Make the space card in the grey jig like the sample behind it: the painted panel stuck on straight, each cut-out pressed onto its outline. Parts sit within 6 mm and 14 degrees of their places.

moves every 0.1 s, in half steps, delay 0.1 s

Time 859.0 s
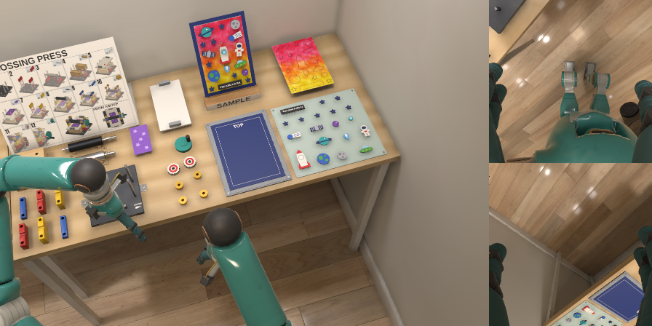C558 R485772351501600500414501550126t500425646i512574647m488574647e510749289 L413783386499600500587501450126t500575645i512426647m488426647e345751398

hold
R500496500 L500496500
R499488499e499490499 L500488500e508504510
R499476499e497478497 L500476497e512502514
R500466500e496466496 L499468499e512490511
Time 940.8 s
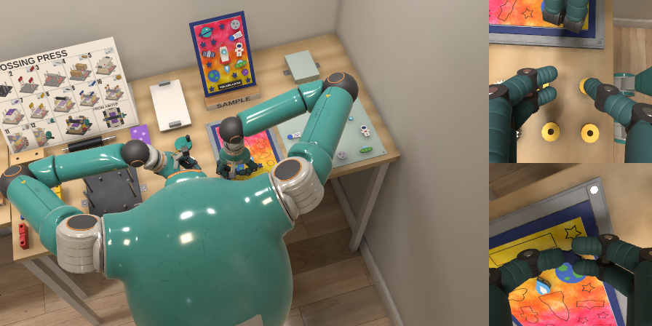C558 R484837449500600500400500502006t500486629i512509630m488509631e555759465 L454825443555582516528500404026t500522645i512479646m488478646e351775411

R495518490500496500500
R497518492500496500500
R500516494
R500512497
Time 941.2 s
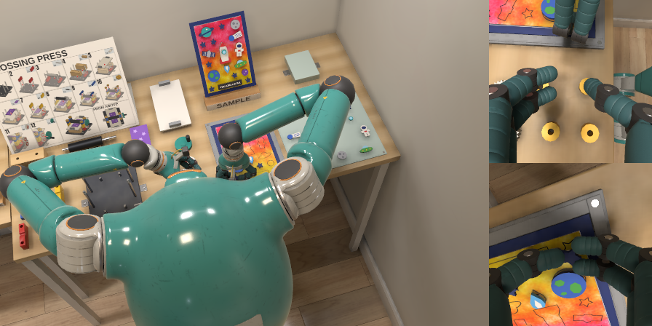C558 R484841447500600500400500499006t500486629i512509630m488509631e554762465 L454825443555582516528500404026t500522645i512479646m488478646e351775411

hold
hold
hold
Rt500501499i500499500m500499499
Rt500499500i500499500m500499500
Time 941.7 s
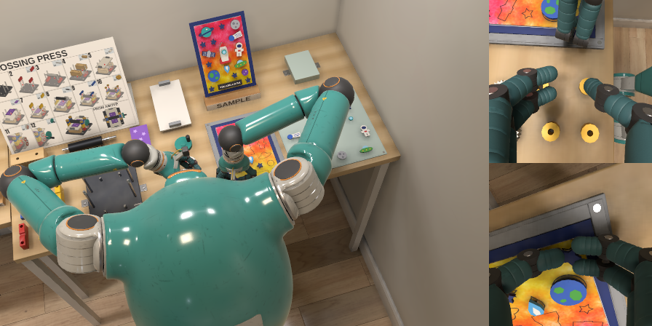C558 R484842447500600500400500499006t500486629i512509630m488509631e554763465 L454825443555582516528500404026t500522645i512479646m488478646e351775411

Rt500498500i500502500m500502500
Rt500497500i500503500m500503500
Rt500496500i500505500m500505500
Rt500493500i500509500m500510500
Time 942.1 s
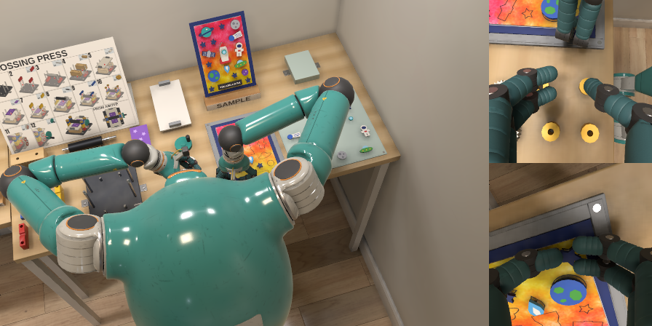C558 R484842447500600500400500499010t500484630i512511630m488510631e554763465 L454825443555582516528500404026t500522645i512479646m488478646e351775411

Rt500490501i500513500m500514500
hold
hold
hold
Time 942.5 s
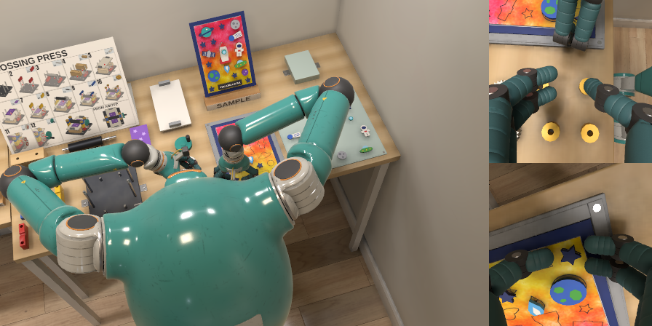C558 R484842447500600500400500499030t500475630i512522630m488522631e554763465 L454825443555582516528500404026t500522645i512479646m488478646e351775411

hold
Rt500500499
hold
Rt500501499
R500494500
R500482500
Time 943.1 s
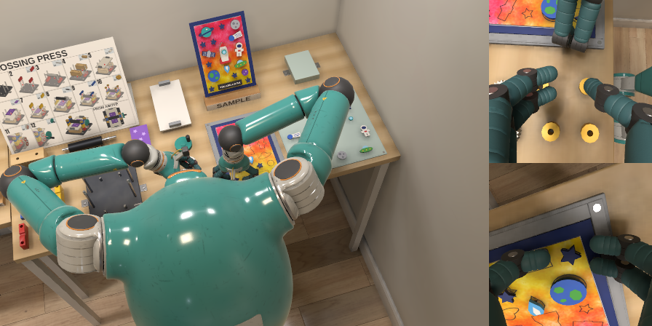C558 R484842447500600500400500499035t500473629i512525630m488525631e554763465 L454825443555582516528500404026t500522645i512479646m488478646e351775411

R506468503500498500500
R517458508500494500500
R541458518500492500500
R572470531500488500500
